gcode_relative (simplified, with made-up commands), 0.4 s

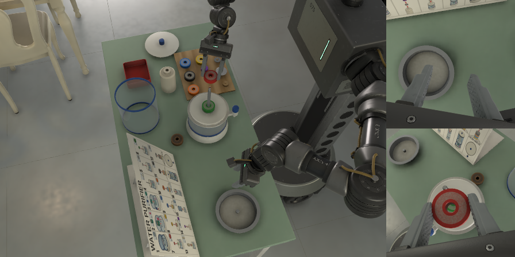R 485 -27 1023, 32 55 -77, 87 -50 0, 49. L 497 348 941, 32 -13 -94, -38 -92 0, 50. Camera 750 748 2077, -12 -47 -87, -97 25 0

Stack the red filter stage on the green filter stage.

T1 G91 G1 X10.4 Y28.8 Z-1.1 A0.0 B0.0 C0.0 S38.8
